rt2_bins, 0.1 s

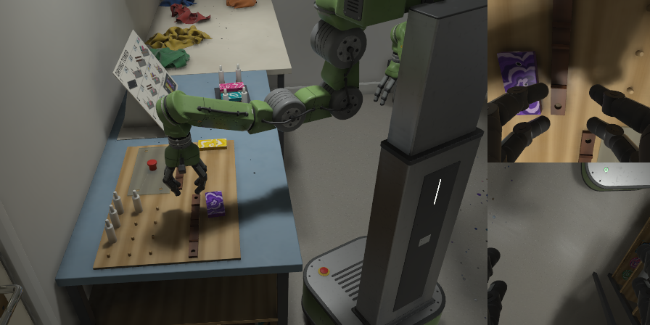R 337 -310 23, 0 0 -100, 0 100 0, 126, tips 18 -74 147, 18 74 147, -18 74 147, -18 -74 147. L 140 644 94, 2 -1 -100, 38 92 0, 38, tips 18 27 147, 18 -27 147, -18 -27 146, -18 27 146. Base. Camera -830 936 887, 73 -35 -58, -47 -88 -5

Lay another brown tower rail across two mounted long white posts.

0 128 128 128 128 128 128 0 128 128 128 128 128 128 128 128 128 128 128 128 115 131 122 128 129 126 177 128 128 128 128 128 128 128 128 128 128 128 128 128 128 128
